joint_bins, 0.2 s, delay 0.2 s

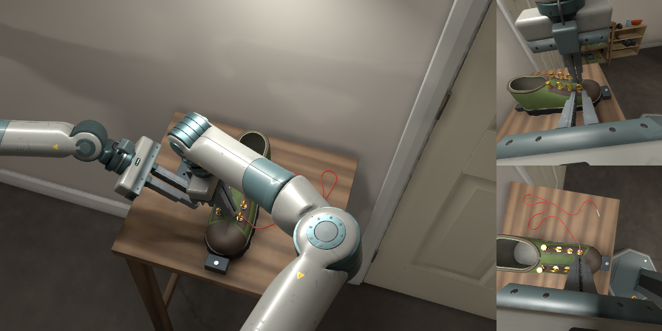R joints 96 11 -101 89 -90 94 -24, 620 -34 107, 5 -25 -97, -98 -19 0, 3. L joints 71 48 -86 108 -72 30 -39, 605 43 109, 16 -85 -50, -98 -19 0, 13. Torso joints 662. Base. Camera 96 -354 1279, 47 24 -85, 47 -88 1

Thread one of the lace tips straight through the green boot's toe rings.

125 133 133 130 130 121 125 1 127 123 126 125 124 125 131 27 128 128 128 128
